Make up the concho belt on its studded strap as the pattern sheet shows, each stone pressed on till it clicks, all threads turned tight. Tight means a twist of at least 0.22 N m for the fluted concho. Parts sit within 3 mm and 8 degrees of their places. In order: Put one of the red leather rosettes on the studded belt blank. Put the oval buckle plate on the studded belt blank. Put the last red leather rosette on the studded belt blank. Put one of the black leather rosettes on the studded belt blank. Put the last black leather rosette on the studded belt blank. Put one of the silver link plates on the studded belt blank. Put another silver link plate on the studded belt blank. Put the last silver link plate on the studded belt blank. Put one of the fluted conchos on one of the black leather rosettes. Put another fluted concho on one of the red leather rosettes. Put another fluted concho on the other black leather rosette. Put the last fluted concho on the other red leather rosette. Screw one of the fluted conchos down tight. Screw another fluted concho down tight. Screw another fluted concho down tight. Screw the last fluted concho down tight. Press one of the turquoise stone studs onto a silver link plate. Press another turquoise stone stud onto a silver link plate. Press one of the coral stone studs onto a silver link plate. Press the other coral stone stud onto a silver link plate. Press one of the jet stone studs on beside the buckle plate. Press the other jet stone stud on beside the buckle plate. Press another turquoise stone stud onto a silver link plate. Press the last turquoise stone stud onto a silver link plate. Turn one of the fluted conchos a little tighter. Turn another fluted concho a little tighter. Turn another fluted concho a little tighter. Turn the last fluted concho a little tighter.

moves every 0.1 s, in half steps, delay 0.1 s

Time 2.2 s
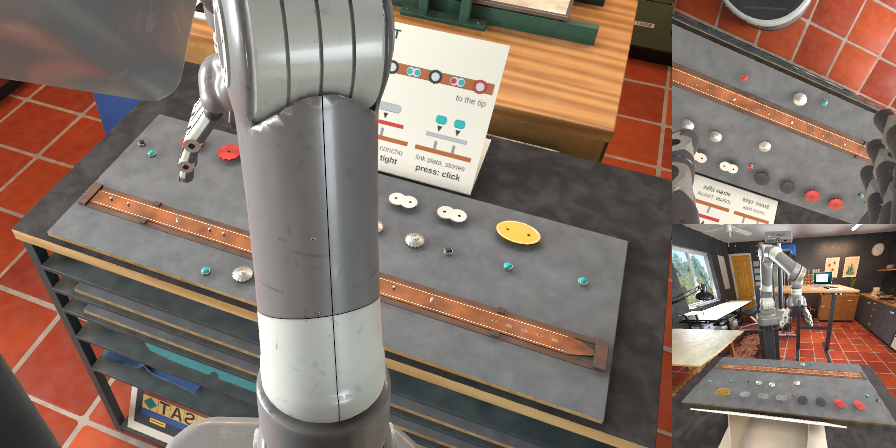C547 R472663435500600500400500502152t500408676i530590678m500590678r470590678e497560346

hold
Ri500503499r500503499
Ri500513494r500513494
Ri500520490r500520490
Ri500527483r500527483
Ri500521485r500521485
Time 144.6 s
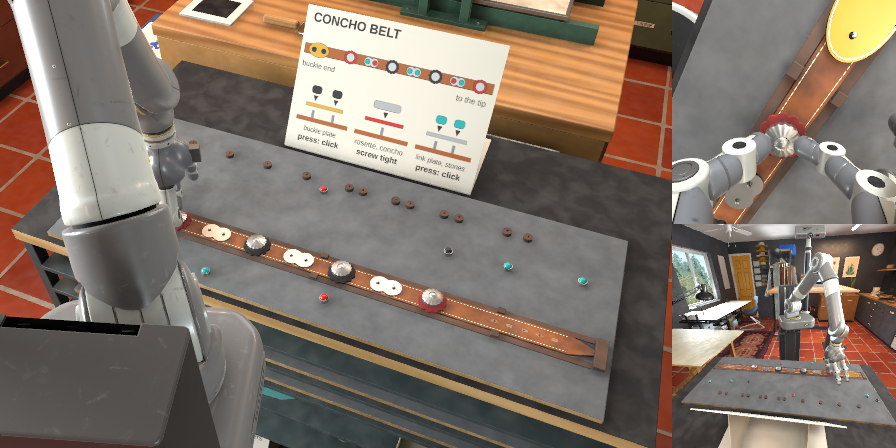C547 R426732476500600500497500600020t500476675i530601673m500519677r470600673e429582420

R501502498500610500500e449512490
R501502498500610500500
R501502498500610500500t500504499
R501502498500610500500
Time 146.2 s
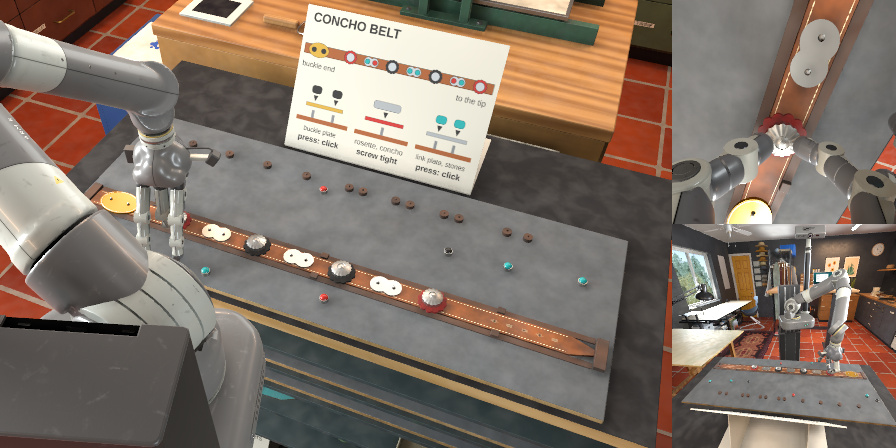C547 R426731475500600500484500401017t500478675i530601673m500519677r470600673e385603408

R500504500500522500500t500502500m500495498
hold
Rt500502500
hold
R501502498t500501500i500502499m500496499r500502499
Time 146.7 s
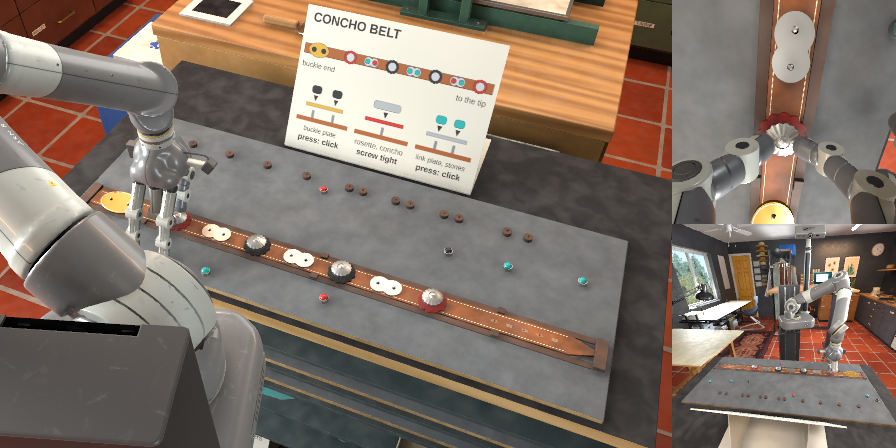C547 R426731476500600500468500405016t500479675i530601673m500518677r470600673e382606407

R501500498t500497501i500511493m500501500r500512493
R501498498498484499500t500493501i500519488m500507501r500516490
R501498498498460499500t500491501i500519487m500509501r500516489
R503498499500434500500t500492501i500513489r500513490
R502496501500410500500t500496500r500509493
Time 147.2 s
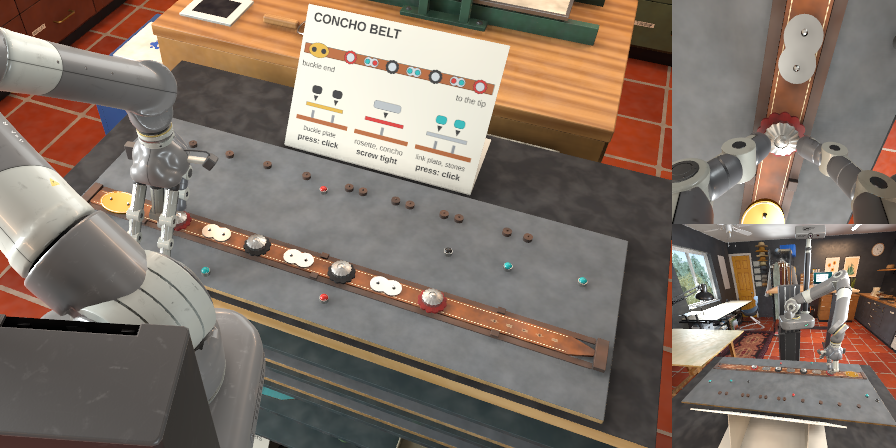C547 R426731475500600500482500402026t500474675i530619662m500524678r470615665e384604407

R502496501500394500500i500505496r500506495
R502498501500390500500i500503497
R502500501500390500500
R502500501500390500500i500505496
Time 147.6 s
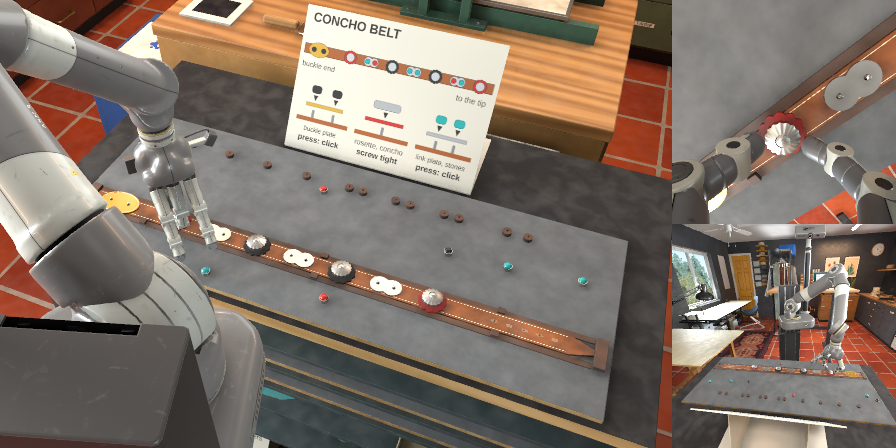C547 R426731476500600500555500417033t500470676i530621660m500527678r470624657e394595410

R502498501499390502500i500505496
R502498501499390502500
R501500503500390500500
R499500502500392500500
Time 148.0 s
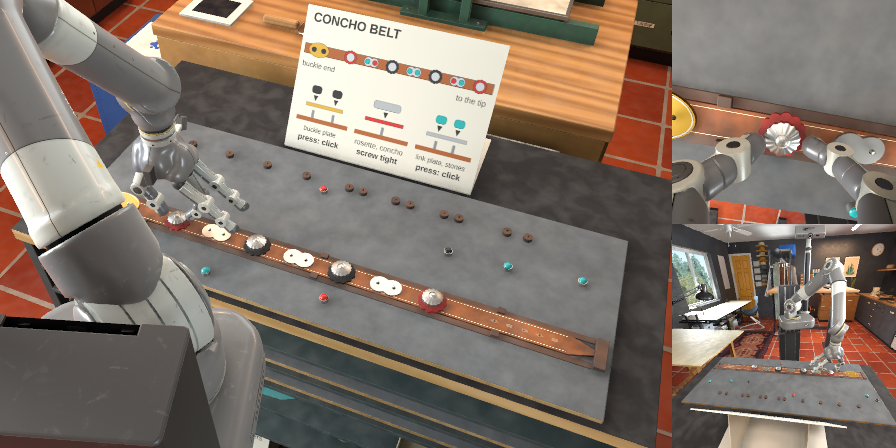C547 R427731476500600500599500487033t500470676i530624658m500527678r470625657e406588413

R499500502500392500500
R500500500500390500500
R500500500499390502500
R499500502499392502500
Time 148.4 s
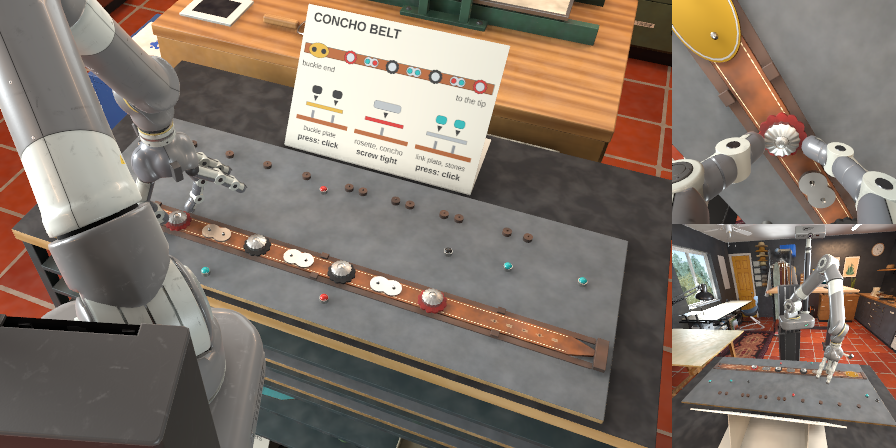C547 R427731476500600500575500566033t500470675i530624657m500527678r470625657e417584416

R499500502500392500500
R498500499500392500500e537492510
R498500499500392500500
R498500499500390500500
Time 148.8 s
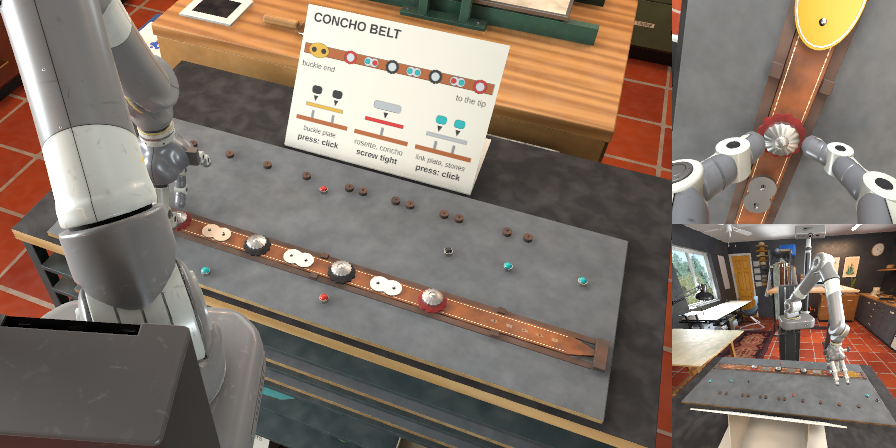C547 R426731476500600500501500600033t500470675i530624657m500527678r470625657e426582419

R499500497500390500500
R499500497499392502500
R498500499499392502500
R500502500500390500500
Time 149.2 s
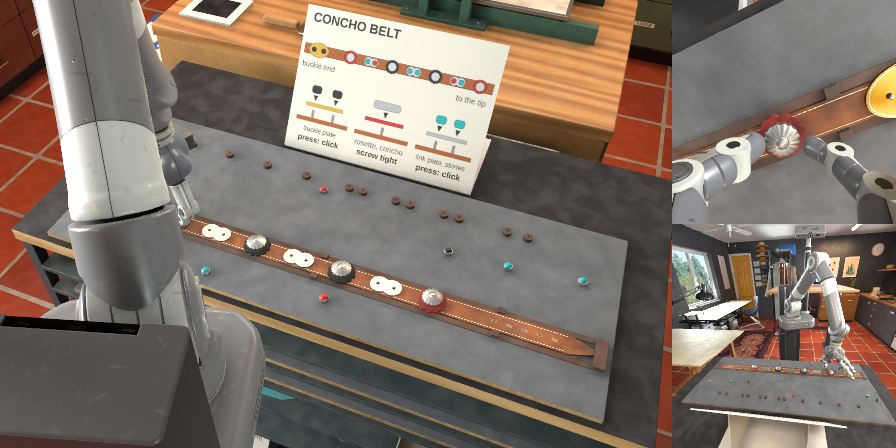C547 R426731476500600500425500566033t500470675i530624657m500527678r470625657e436580421

R501502498500390500500
R501500498500392500500e534504506
R501500498500392500500
R499500497500390500500
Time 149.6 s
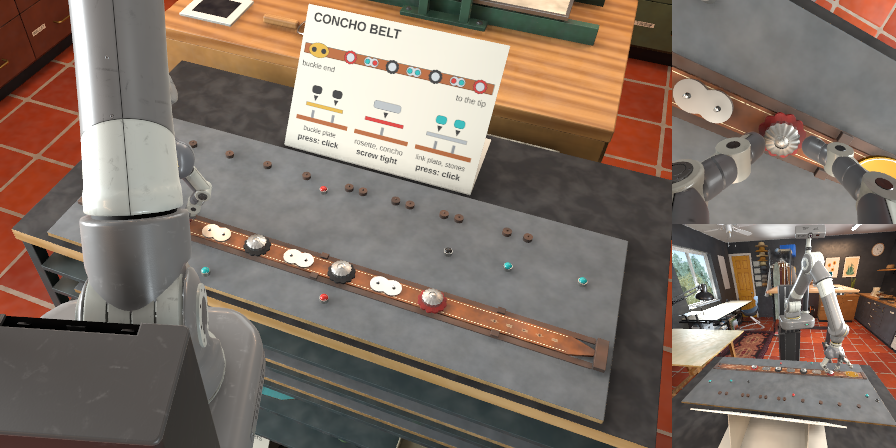C547 R426731476500600500401500488033t500470675i530625657m500527678r470625657e445581423

R501502498500392500500
R503504499500392500500
R502504501500402500500
R500502500500424500500
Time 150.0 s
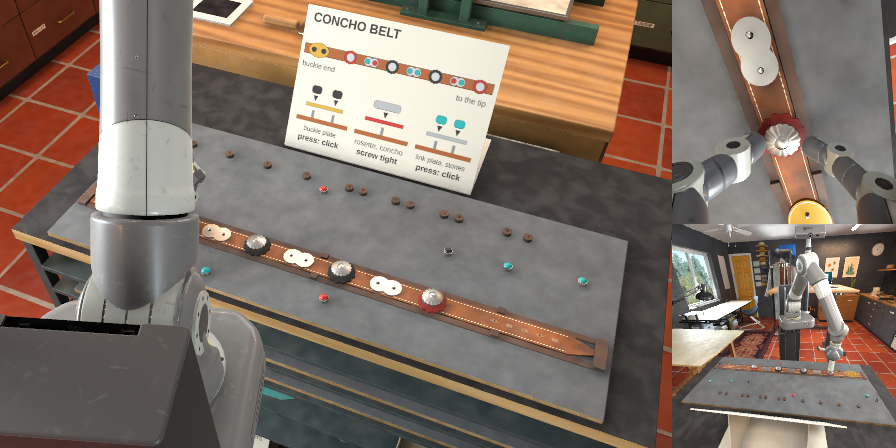C547 R426732476500600500444500417033t500470675i530625657m500527678r470625657e454583424

R500502500500452500500
R501502498500480500500
hold
hold
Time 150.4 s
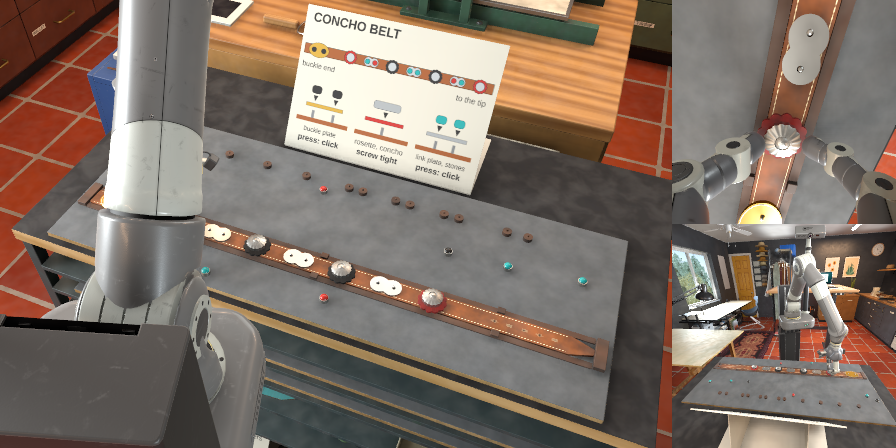C547 R426732475500600500481500402033t500470675i530625657m500527678r470625657e458584426

hold
Rt500504500m500495500
hold
Rt500504500m500495500
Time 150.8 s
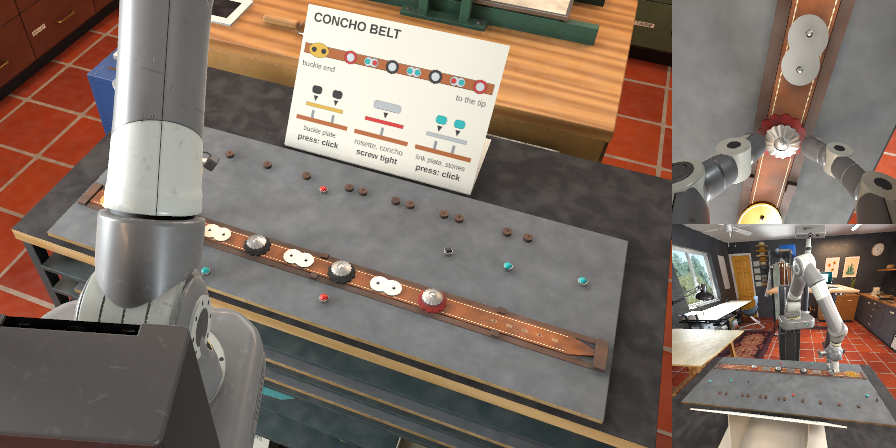C547 R426732475500600500480500402030t500472675i530625657m500525678r470625657e458584425

Rt500499500m500495500
Rt500499500m500499500
Rt500503499i500499501m500495498r500498502
Rt500506498i500495505m500493497r500494505
Ri500492507r500493506
R499500502500512500500t500504499i500492507r500492506
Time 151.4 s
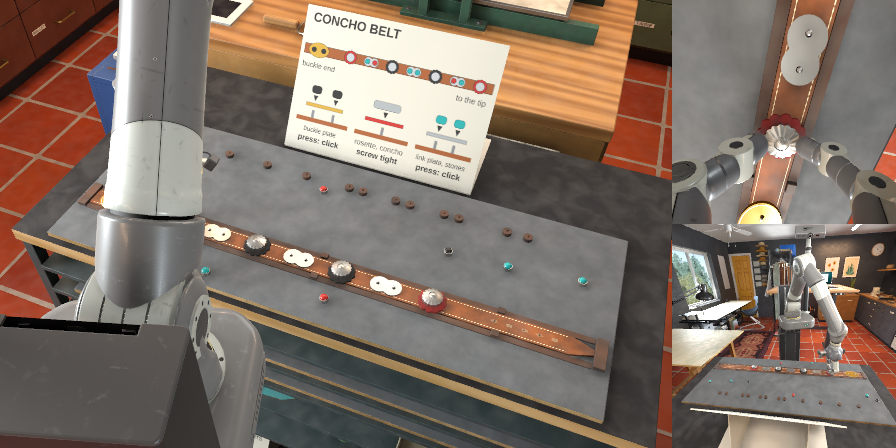C547 R426732475500600500480500402023t500474675i530623658m500520677r470623659e458584425

R499500502500536500500i500492506r500492506
R499500502500566500500m500496499r500492506
R497500501500592500500i500495503r500492505
R499502502500606500500t500502500i500495503r500492505e457492493
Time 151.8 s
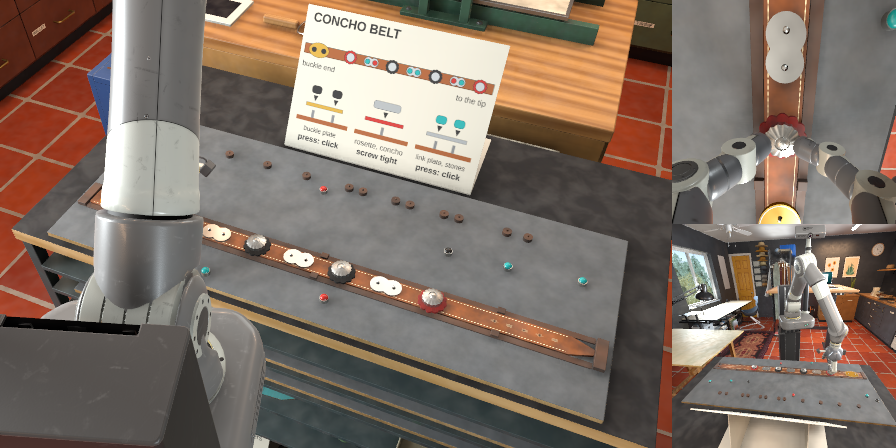C547 R426732476500600500454500411019t500476674i530613667m500519676r470613666e455583425

R499502502500610500500i500494504r500492505
R499502502500610500500i500493504r500493504
R501502503500610500500m500497500r500495503
R502502501500610500500t500503500r500497502
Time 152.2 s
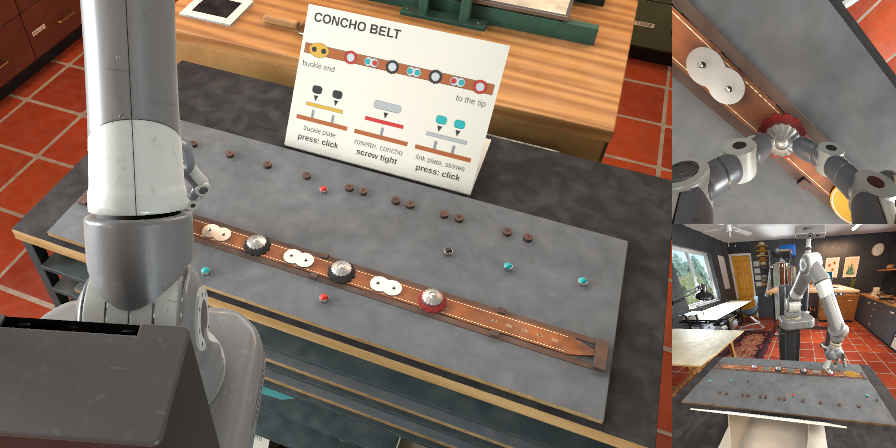C547 R426732476500600500403500474018t500476675i530606671m500518676r470603672e446582423

R500502500500610500500i500496502
R500504500500610500500m500496499
R500504500500610500500t500504499e451502494
R500504500498610499500m500496499
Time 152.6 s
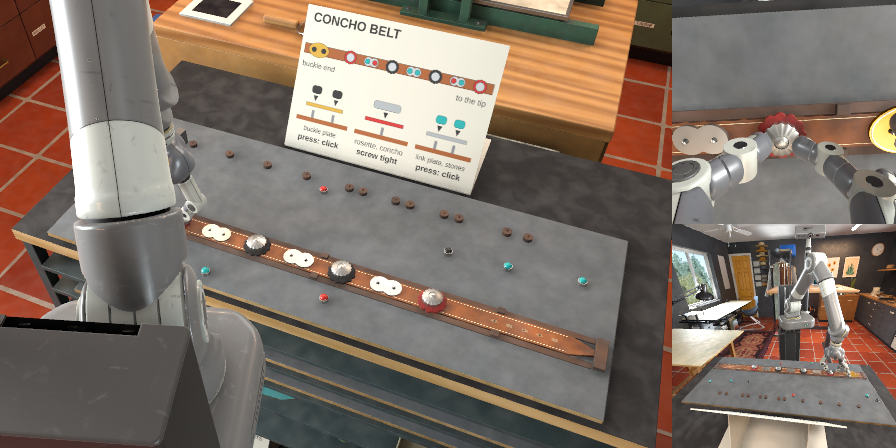C547 R426732476500600500417500556017t500477675i530601673m500518677r470601674e438581421

R500504500498610499500
R501504498500610500500m500495499
R501504498500610500500
R501504498500610500500
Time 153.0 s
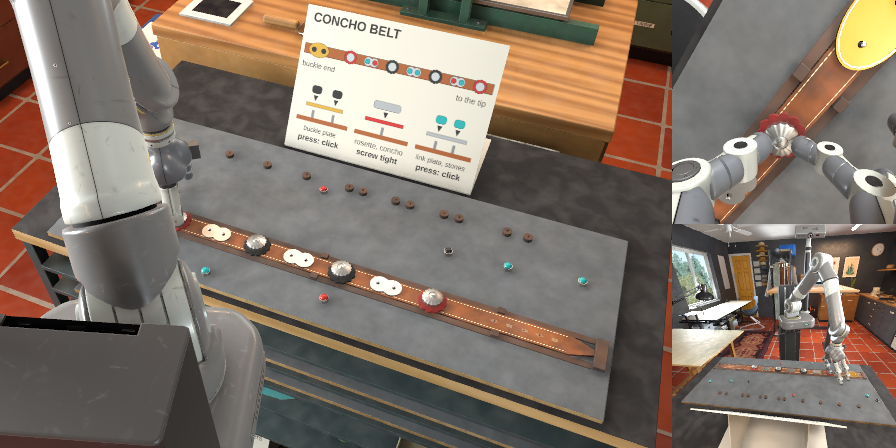C547 R426732477500600500487500599016t500477675i530600674m500517677r470600674e428582420

R501504498500610500500
R501504496500610500500
R501504496500610500500e448516487
R501504496500610500500
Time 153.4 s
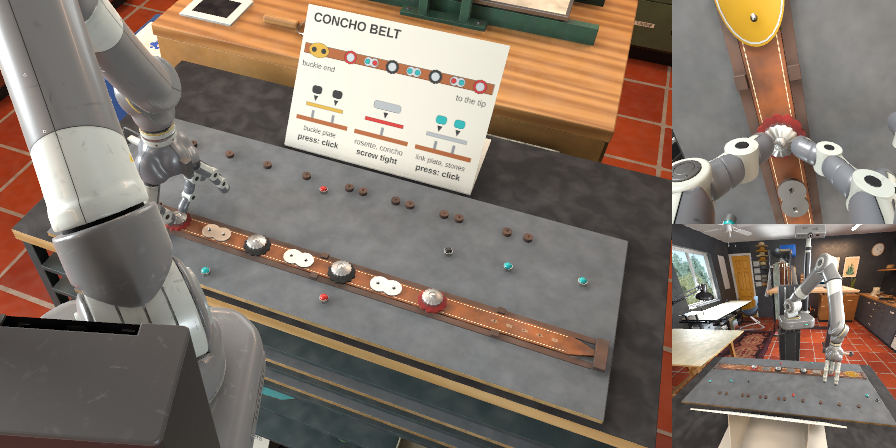C547 R427731477500600500566500575015t500479675i530600674m500517677r470600674e418584417

R499506494500610500500
R499506494500610500500
R499504494497610501500m500494498
R496504495497610501500
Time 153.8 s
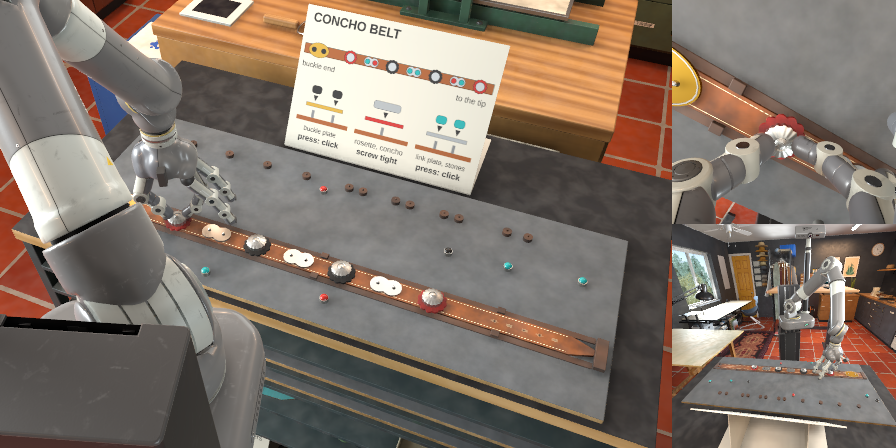C547 R427731476500600501600500500014t500479674i530600674m500517677r470600674e407588414

R496506495500610500500
R496504495500610500500m500494498
R495504497500610500500e441544485
R496504499500610500500
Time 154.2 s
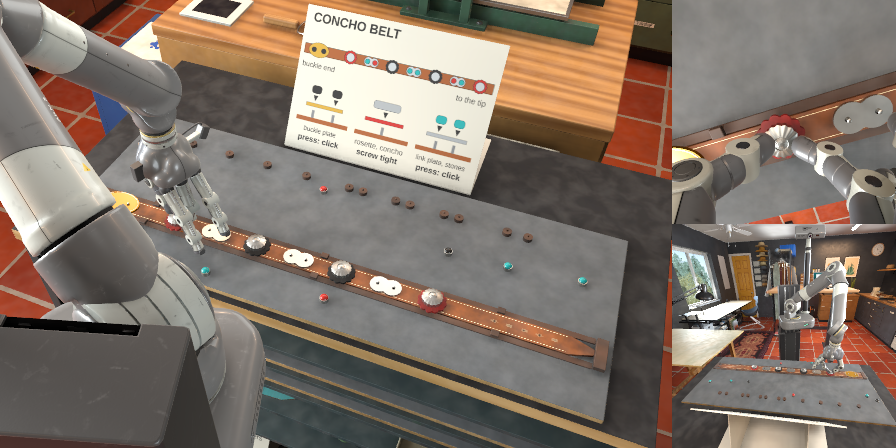C547 R427731476500600500566500425014t500480674i530600674m500517677r470600674e396594411

R496504499500610500500
R496504499500598500500
R497504501500576500500
R499504502499550502500
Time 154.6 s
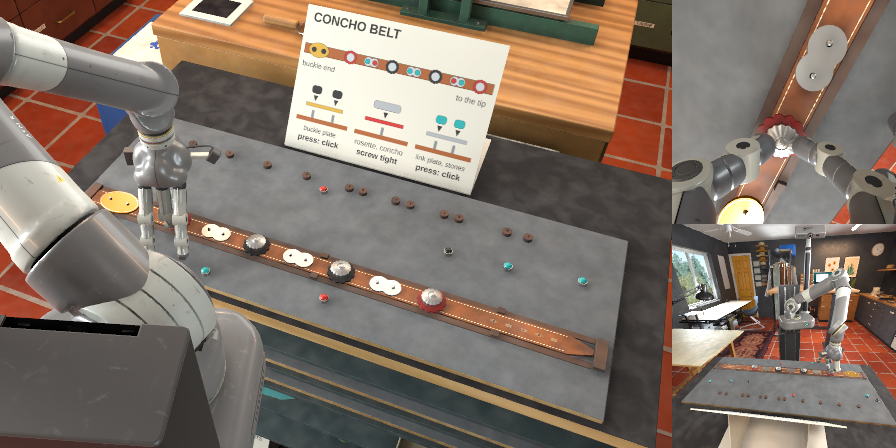C547 R426731475500600500491500400014t500480674i530600674m500518678r470600674e385603408

R500504500499522502500
hold
hold
hold
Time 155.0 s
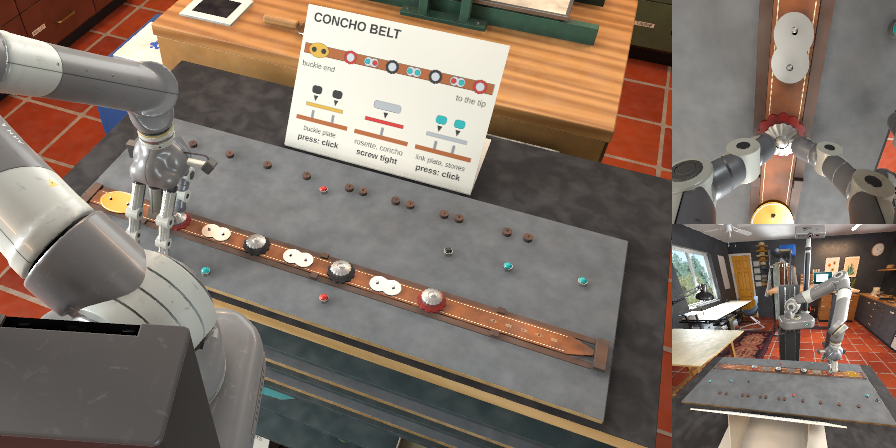C547 R426731475499600500468500405013t500480674i530600674m500517677r470600674e382606407

R502502501t500498500i500506496m500499499r500506496
R502500501t500494501i500516490m500505500r500515490
R501498498t500491502i500522485m500510501r500516490
R501492498t500492501i500518487m500510501r500516489
R501486498r500512491
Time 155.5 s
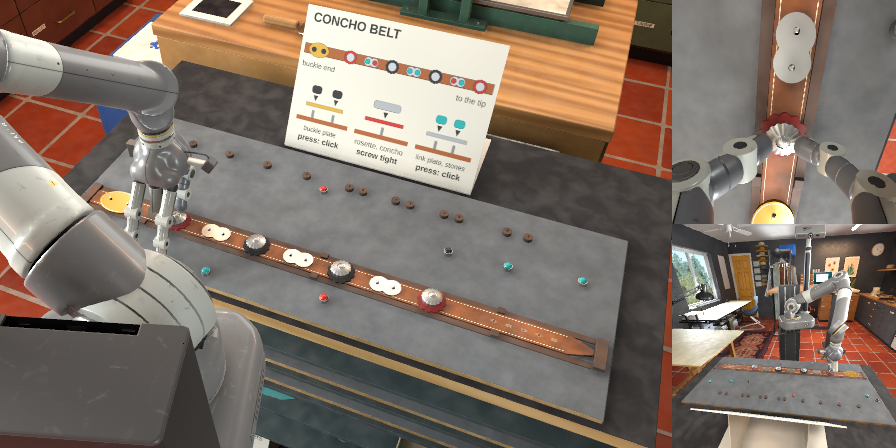C547 R426731476499600500469500405022t500476675i530615665m500521677r470613666e382606407

R501478498m500503500
R501474498498496499500
R503476499500484500500
R506484499500466500500
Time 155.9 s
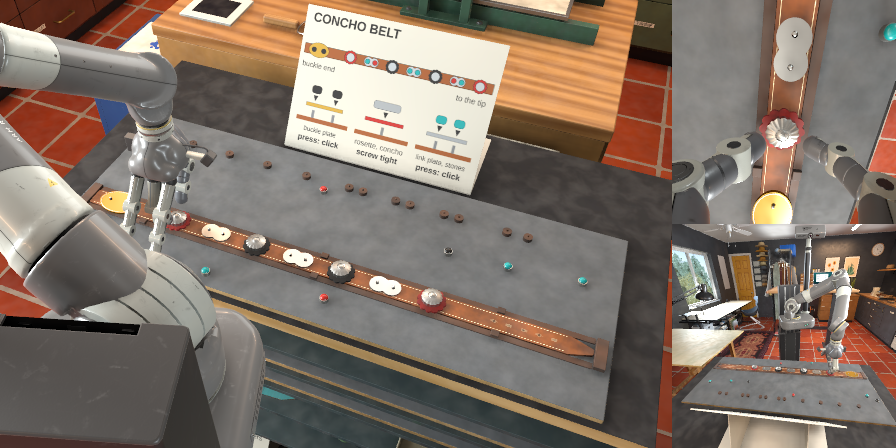C547 R426727475500600500470500405034t500471675i530624657m500528678r470623659e383603405

R511486495500442500500
R514486493500422500500
R520490492500410500500
R522496493500404500500
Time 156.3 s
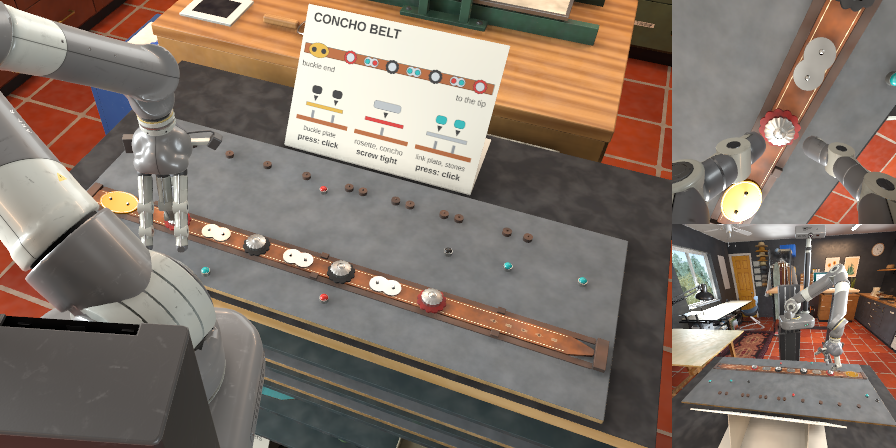C547 R428723475500600500511500401034t500471675i530624657m500528678r470623659e390595405

R522500493500404500500
R523500491500404500500
R524500489500404500500
R521498490500404500500
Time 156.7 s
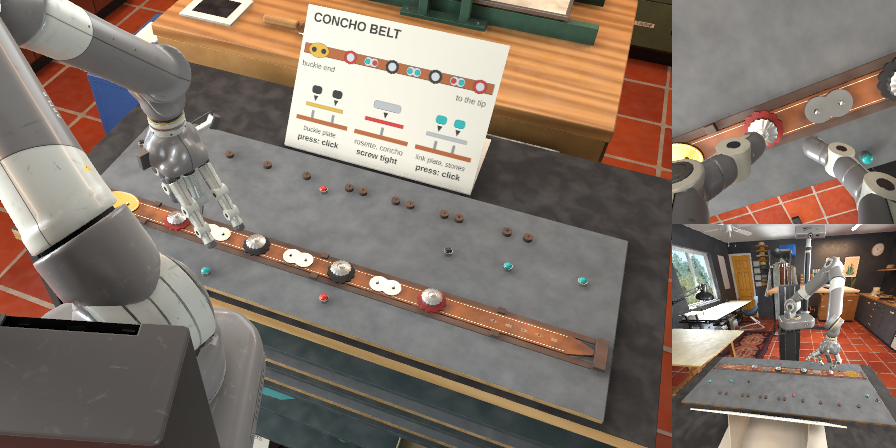C547 R433723473500600500576500435034t500471675i530624657m500528678r470623659e402586408

R521498490500404500500
R523500491500404500500
R523500491500406500500
R523500491500406500500
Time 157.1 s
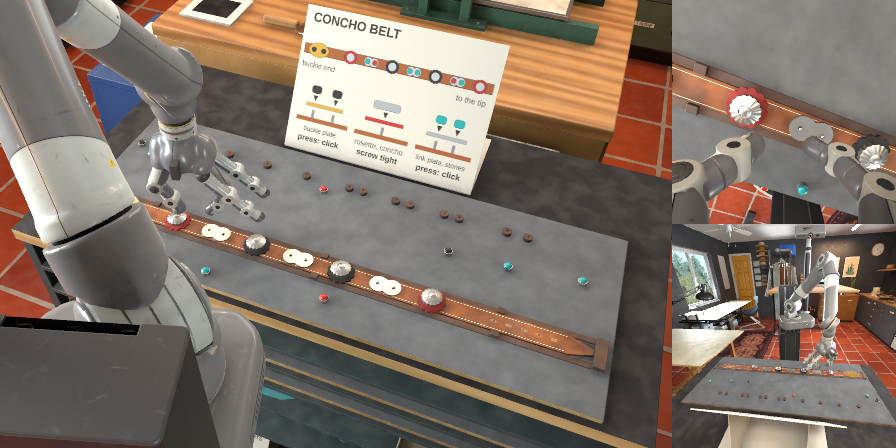C547 R438723471500600500600500503034t500471675i530624657m500528678r470623659e415579410

R523498491500404500500
R524500489500404500500
R524500489500404500500
R523498491500404500500
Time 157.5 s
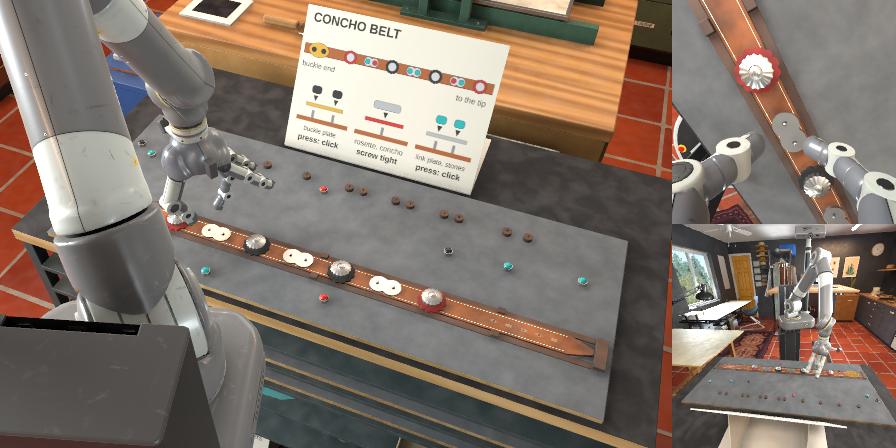C547 R443723469500600500571500570034t500471675i530624657m500528678r470623658e428575411

R523500491500404500500e540490500
R523500491500404500500
R521500490498404499500
R523500491498406499500
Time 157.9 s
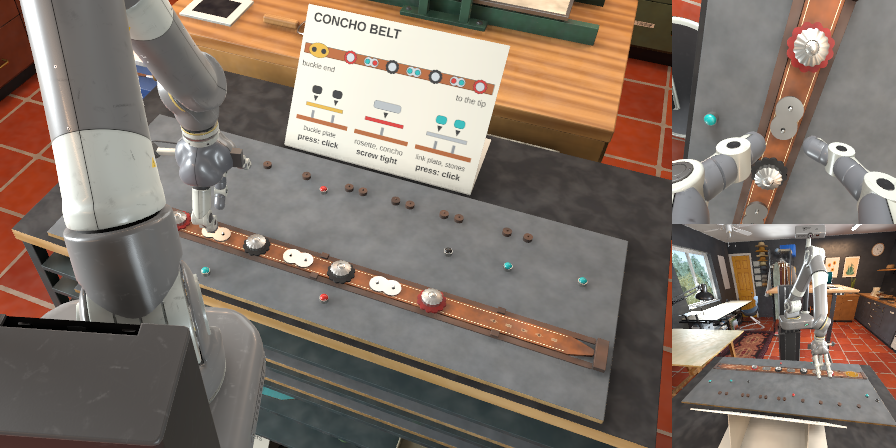C547 R448723467500600501505499600034t500471675i530624657m500528678r470623658e438573411

R523500491500406500500
R523500491500404500500
R524500489500404500500
R523500491499404502500
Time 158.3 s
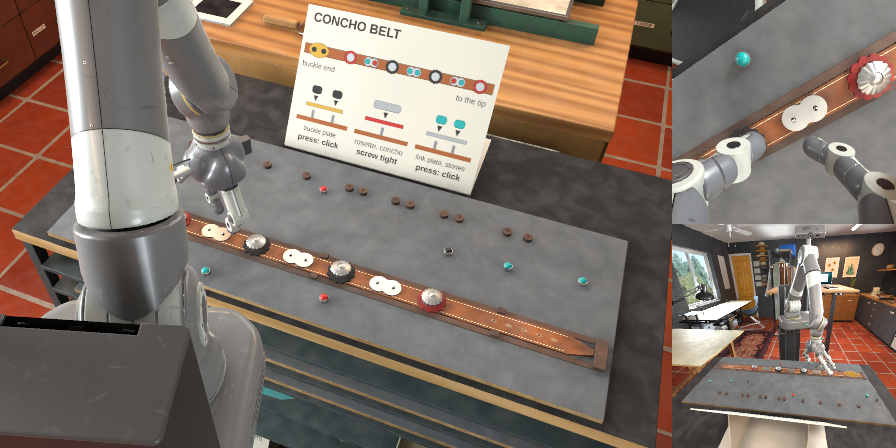C547 R453723465500600500436500577034t500471675i530624657m500528678r470623658e448571410

R523500491500404500500
R523500491500404500500
R523498491500404500500
R523500491500404500500
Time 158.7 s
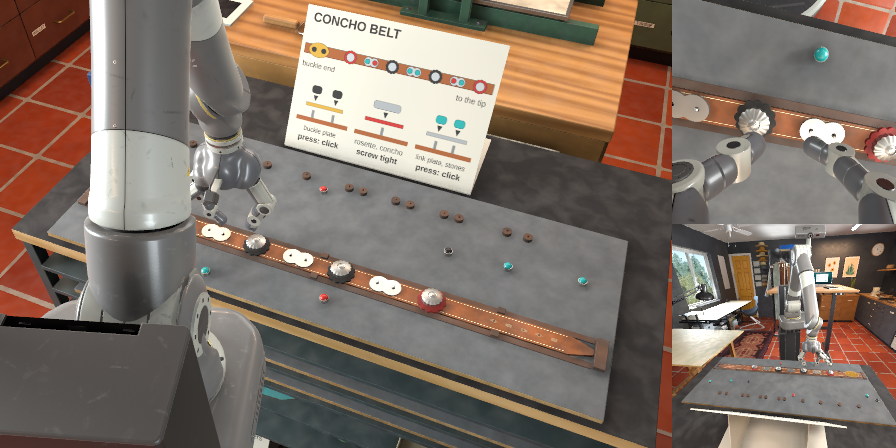C547 R458723463500600500401500513034t500471675i530624657m500528678r470623658e458571409

R523500491500406500500
R523502491500406500500e533502493
R519506493500408500500
R515512496500414500500
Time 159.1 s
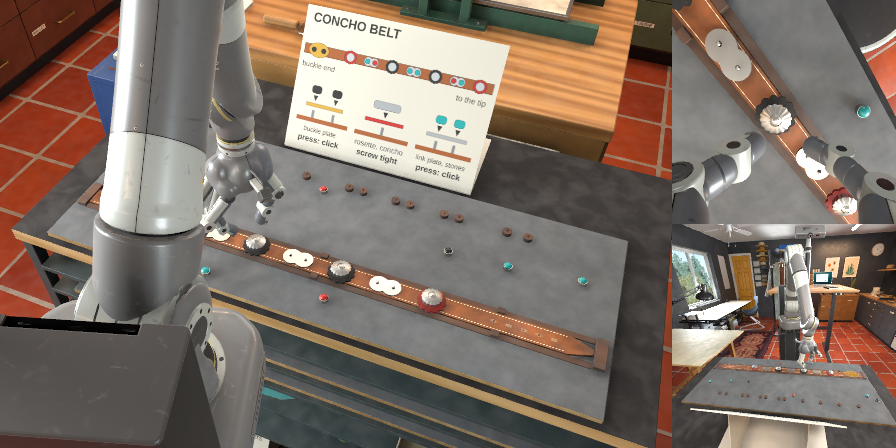C547 R463723461500600500418500443034t500471675i530624657m500528678r470623658e467571407

R512516496500434500500
R508516496500456500500
R504522498500478500500
R500528500
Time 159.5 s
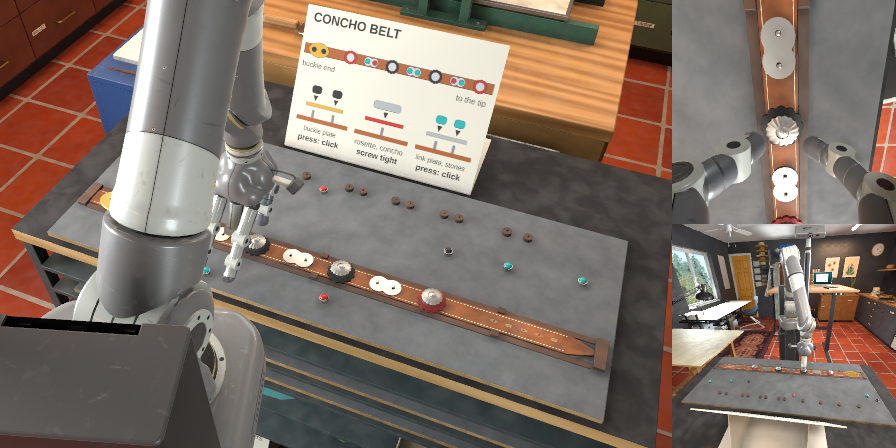C547 R465726460500600500458500409034t500471675i530624657m500528678r470623658e473573408

R500526500
R500520500
hold
hold
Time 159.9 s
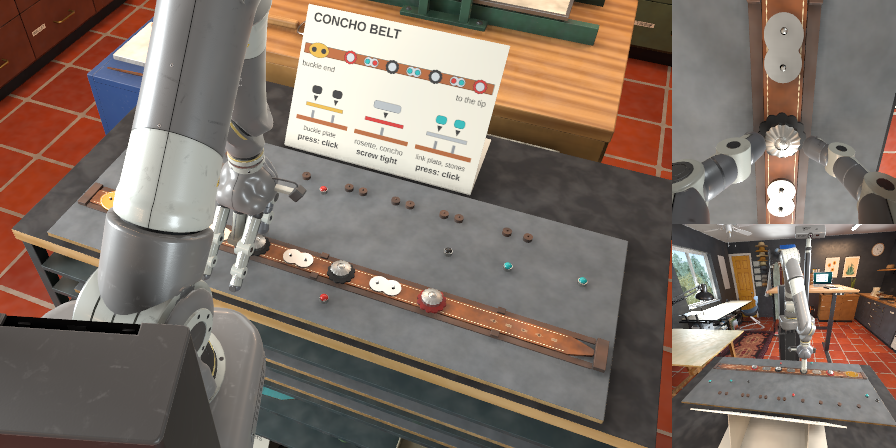C547 R466732460500600499460499408034t500471675i530624657m500528678r470623658e474576413

hold
hold
R499500502t500504500m500495500
R497502501
Rt500504500
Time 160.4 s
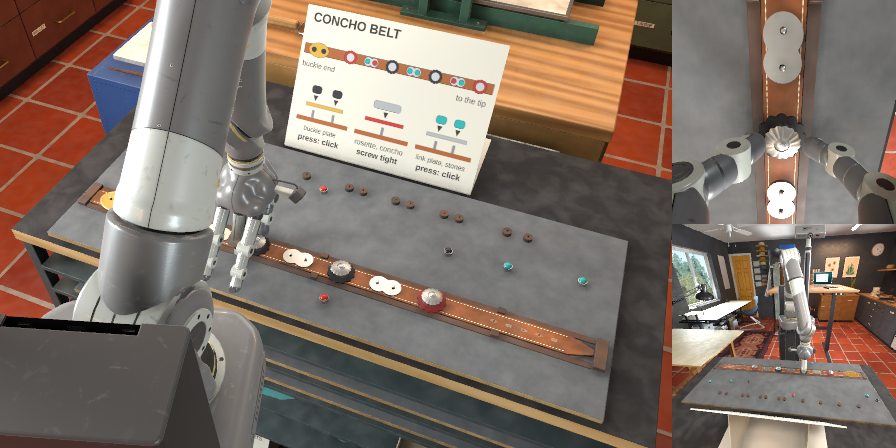C547 R465732460500600500460500408032t500471675i530624657m500527678r470623658e474576413

R498500499500504500500t500499500m500495500
R500500500500526500500
R499500502500554500500t500501500m500499500
R499500502500584500500t500505499i500497502m500496498r500499500
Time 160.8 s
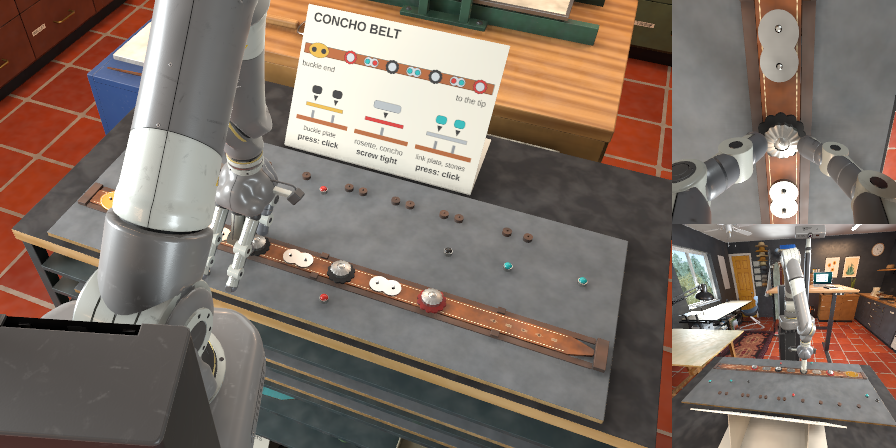C547 R465732460500600500452500412027t500472676i530624657m500522678r470623659e473576413

R499500502500604500500t500506499i500493506m500494498r500495504
R499500502500612500500t500506499i500492506m500494498r500493506
R499502502500614500500i500492506r500495504e453498510
R499502502500616500500i500492506r500497502
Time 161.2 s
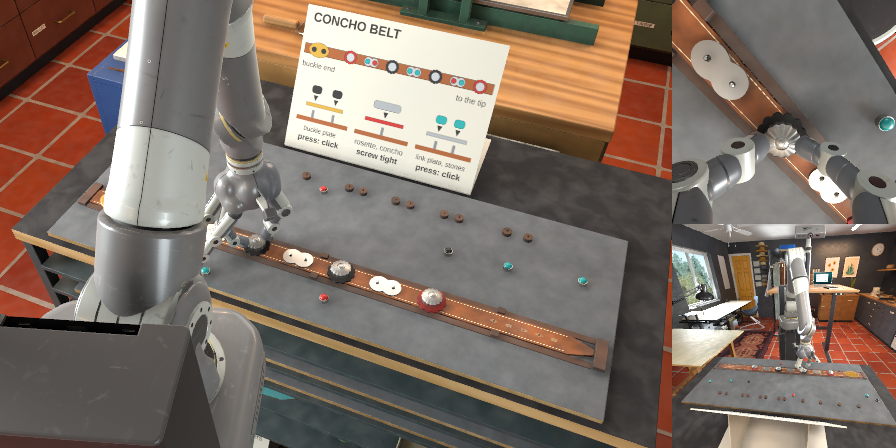C547 R465732460500600500405500467022t500475675i530619662m500520677r470616665e466575414

R499502502500614500500i500492505r500497502
R500502500500614500500t500505499i500492505m500496499r500497502
R500502500499614502500i500492505r500496503
R500504500499614502500i500493504
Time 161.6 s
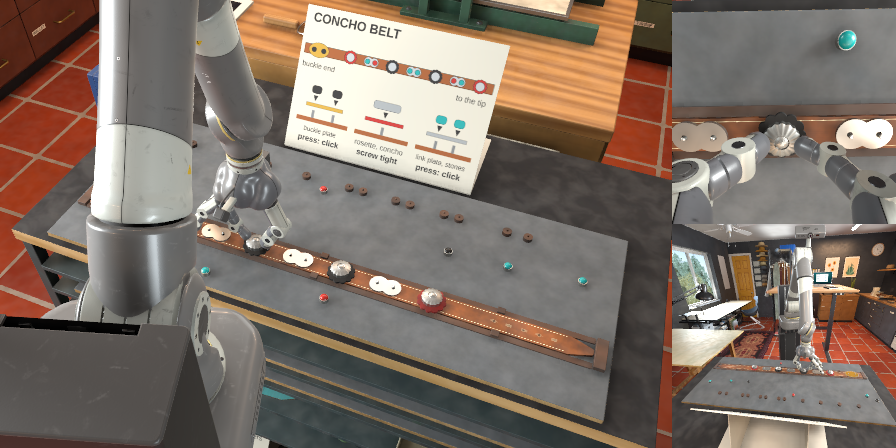C547 R465732461500600501415500553021t500475676i530608669m500520677r470612667e456575415

R500504500500614500500i500494504r500498501
R500502500500614500500r500501499
R500504500500614500500e448510509
R500504500499614502500r500498501
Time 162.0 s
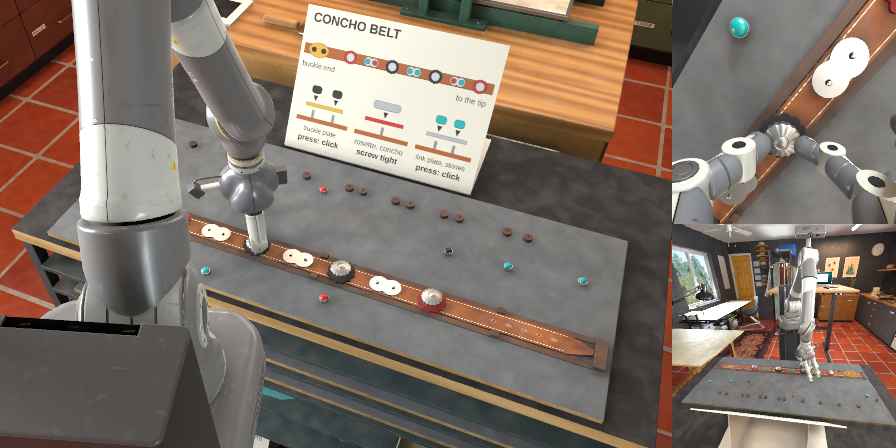C547 R466732461500600501487500599021t500475676i530601673m500519677r470609670e447576417

R498504499500614500500i500499500
R498504499500614500500
R500504500500614500500r500496502
R500504500500614500500
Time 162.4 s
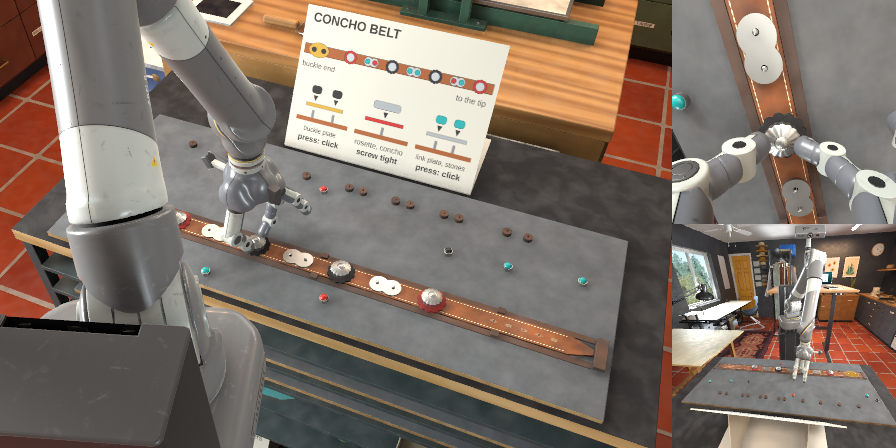C547 R466732461500600500569500573021t500476676i530600674m500520677r470607670e436578418

R500504500500614500500r500496502
R498504499500614500500r500496502e440528508
R498504499500614500500
R498504499500614500500
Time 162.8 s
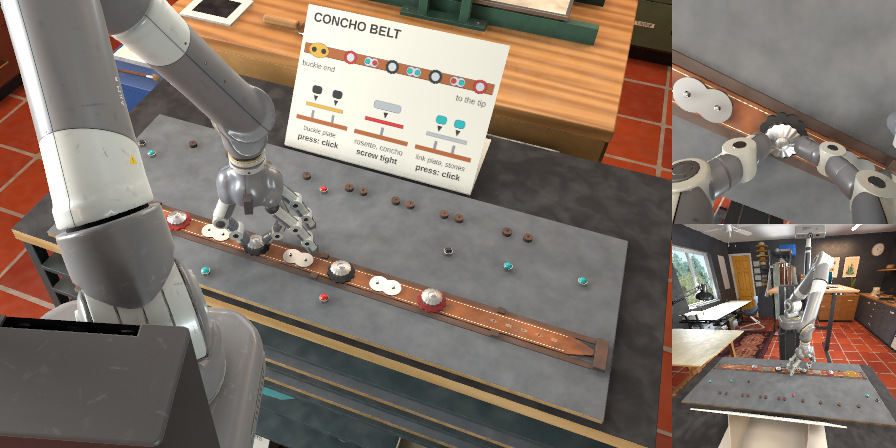C547 R466732460500600500600500493020t500476676i530600674m500520677r470602673e424583419

R500504500500614500500
R498504499500614500500
R498504499498614499500
R498506499498612499500
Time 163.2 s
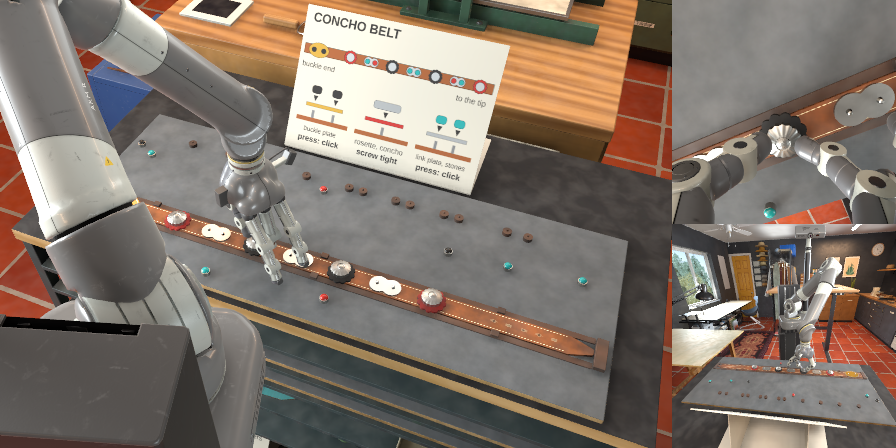C547 R466732460500600501558501419020t500477675i530600674m500520677r470601674e412590420

R498506499500610500500
R499504497500610500500e447554503
R498506499499608502500m500494499r500499500
R498506499499592502500
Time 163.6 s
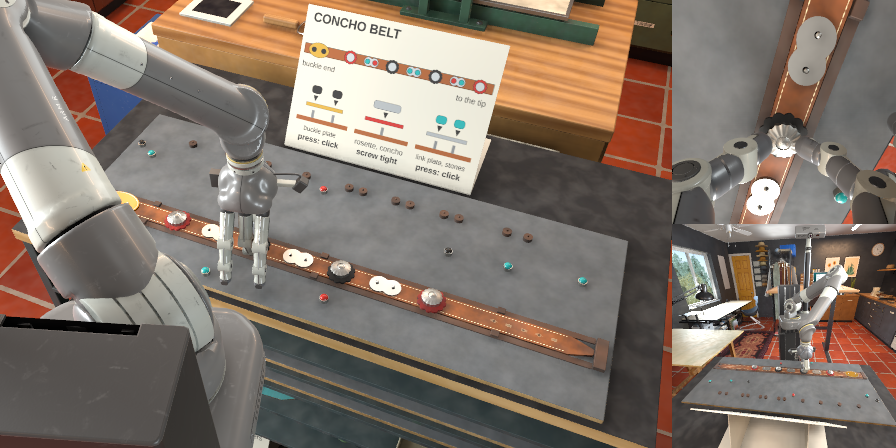C547 R465732460500600500476501403020t500477675i530600674m500520677r470601674e399600420

R498504499500570500500
R498506499500542500500
R499506497
R501506498497502501500
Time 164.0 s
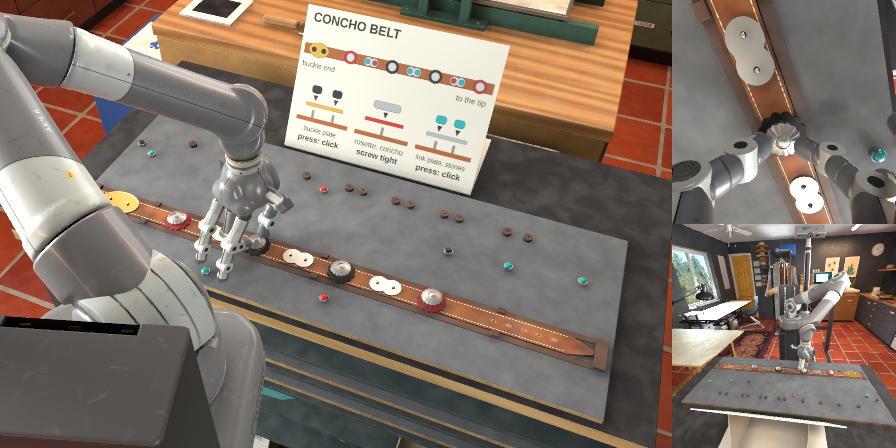C547 R465731460500600501429501430019t500477675i530600674m500519677r470600674e393608420

hold
Rt500504499m500494498
Rt500503499m500495498
R499504497t500501500m500498500
R499500497500496500500t500499500m500501500
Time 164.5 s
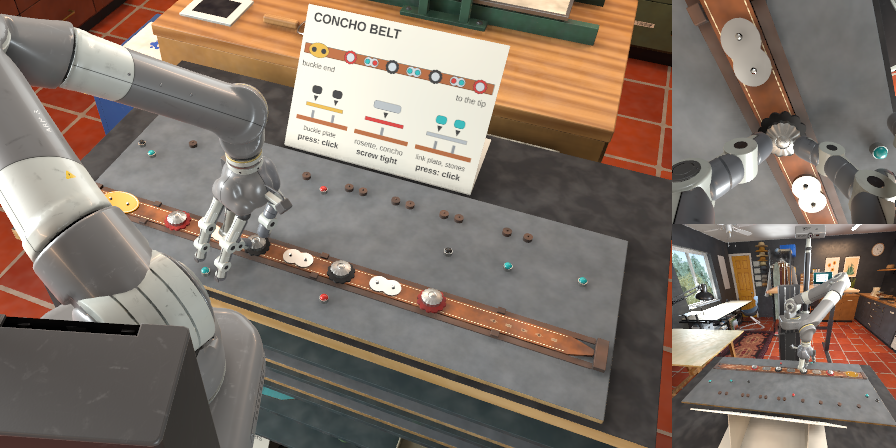C547 R465731460500600500428500431018t500477675i530600674m500519677r470600674e393608420

R501500496500476500500t500498500m500502500
R502500497500452500500t500497500m500504500
R504498498500424500500t500496500m500505500
R501498498498402499500t500495500i500510494m500506500r500510494
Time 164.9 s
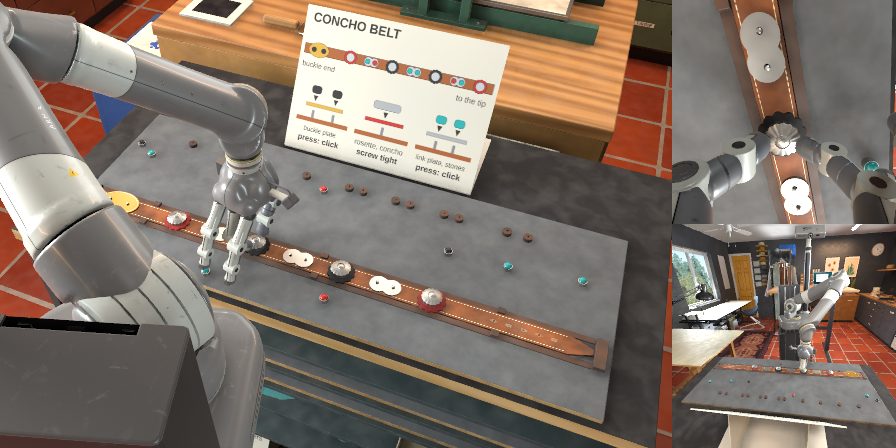C547 R465731460500600501448501415023t500475675i530600674m500522677r470600674e395605420

R501498498498392499500i500516490r500517490
R503498499500390500500i500516490m500503501r500518488
R503498499500390500500i500512491r500514490
R503500499500388500500i500510493r500509493
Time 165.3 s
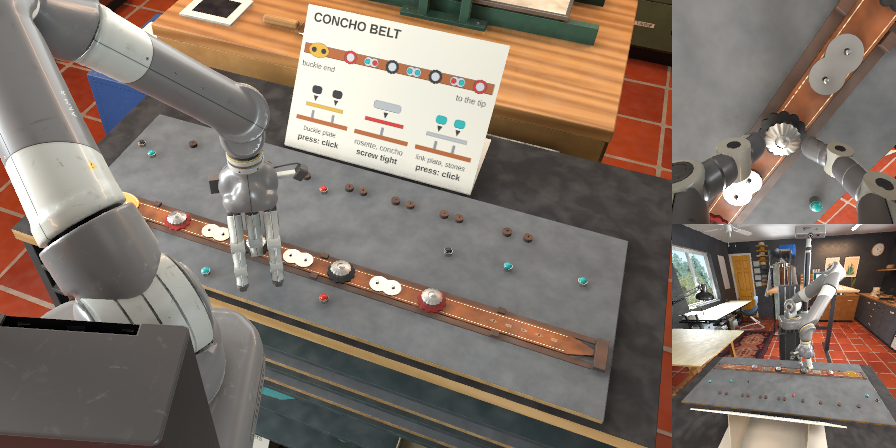C547 R466731460500600500528500404033t500471675i530616664m500527678r470617663e405595420

R502500501500386500500i500507494
R501500503500386500500r500503498
R501500503500386500500i500502498
R502500501500386500500
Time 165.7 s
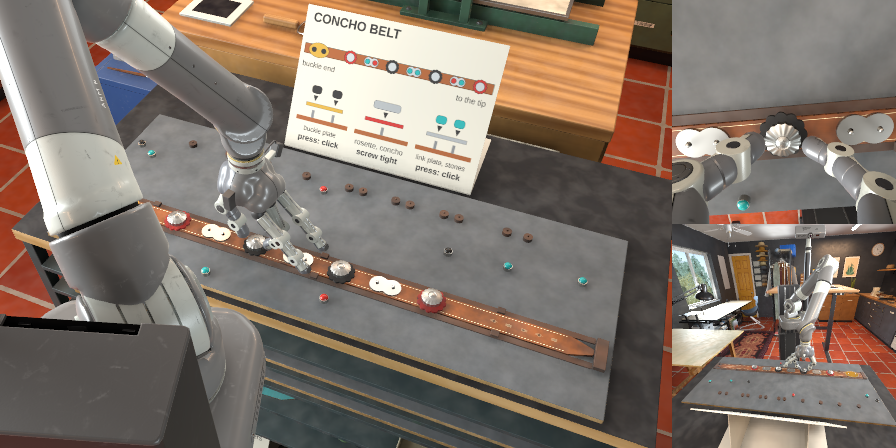C547 R466731460500600500592500460034t500470675i530624658m500527678r470624657e418586419

R502500501500386500500
R499500502500386500500
R499500502500388500500
R499500502498388499500e544486495
